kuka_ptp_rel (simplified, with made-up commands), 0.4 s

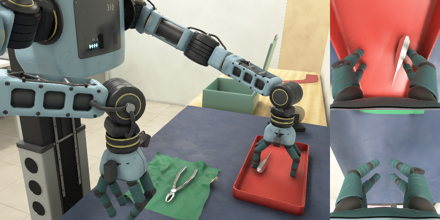R joints 59 77 -81 127 71 -78 52, 357 -284 100, 0 0 -100, 100 0 0, 22, tips 19 -19 131, 19 19 131, -19 19 131, -19 -19 131. L joints 65 9 -75 33 67 -75 22, 600 155 18, 0 0 -100, -100 3 0, 90, tips 19 54 132, 19 -53 131, -19 -53 131, -19 53 131. Torso joints 811. Base. Camera 623 -688 485, -39 85 -35, 91 42 1

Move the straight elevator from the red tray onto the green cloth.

R: GRIP(22.4)
L: PTP_REL {A1 0.08, A2 -0.59, A3 0.09, A4 -0.60, A5 -0.13, A6 0.01, A7 0.00}
L: GRIP(88.7)
L: SET_thumb({thumb_x 0.0, thumb_y -1.5, thumb_z 0.0})
L: SET_index({index_x 0.0, index_y 2.4, index_z 0.1})
L: SET_middle({middle_x 0.0, middle_y 2.7, middle_z 0.0})
L: SET_ring({ring_x 0.0, ring_y -2.4, ring_z 0.1})
